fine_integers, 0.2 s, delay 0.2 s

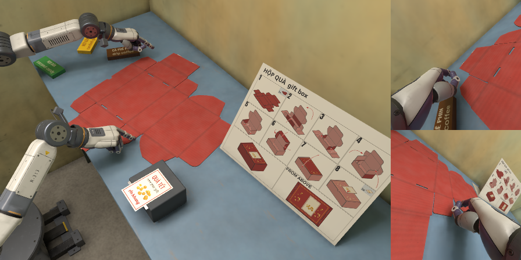R 623 -237 809, 20 0 -98, 98 -2 20, 0, tips 38 83 86, 22 110 123, 5 40 64, -10 37 59, -21 38 54. L 856 180 832, 29 -2 -96, -96 6 -29, 0, tips 38 -83 86, 22 -111 122, 6 -40 64, -10 -38 59, -21 -38 55. Camera 572 -894 1604, 30 58 -76, 89 -46 -1
62275,-23704,80905,21362,20900,2146,0,3840,8308,8593,2188,10993,12257,550,4040,6378,-978,3740,5861,-2092,3756,5429,85621,17957,83185,-19993,21398,-3196,0,3796,-8329,8596,2163,-11139,12188,552,-3989,6399,-994,-3805,5877,-2086,-3783,5481

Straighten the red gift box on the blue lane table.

62372,-23524,80491,21368,20893,2147,0,3836,8311,8582,2238,11185,12156,553,3965,6434,-992,3730,5872,-2043,3769,5409,85667,18159,82360,-19725,21261,-2569,0,3834,-8262,8592,2168,-11161,12225,554,-3991,6391,-1009,-3789,5881,-2029,-3805,5479
